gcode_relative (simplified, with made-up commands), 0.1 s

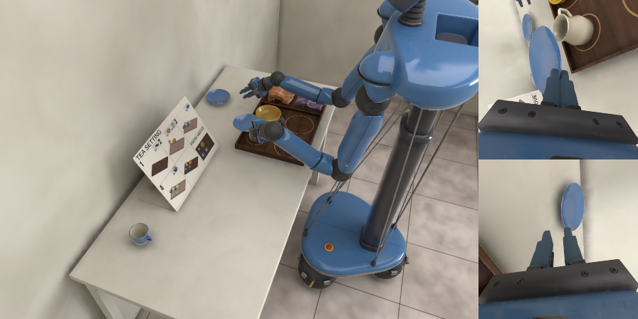R 704 -212 74, 80 -1 -61, 61 0 80, 21. L 525 134 161, 56 -55 -61, -43 43 -79, 4. Base. Camera 82 1356 1306, 27 -64 -72, -93 -37 -2

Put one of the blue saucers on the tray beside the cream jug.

T2 G91 G1 X0.0 Y0.0 Z0.0 A0.0 B0.0 C0.0 S0.0
M100 (base) -0.7 0.7 0.0
